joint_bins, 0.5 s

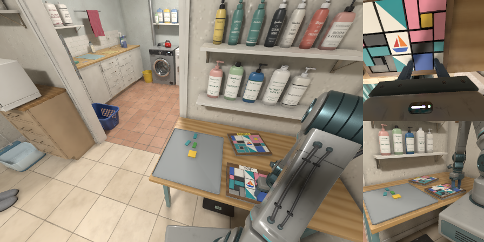R joints 39 30 -3 133 6 16 -34, 330 -237 35, 0 0 -100, -23 -97 0, 55. Torso joints 486. Base. Camera 9 154 749, 78 4 -62, 5 -100 0

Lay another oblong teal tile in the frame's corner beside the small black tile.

93 118 128 124 123 142 145 144 128 128 128 128
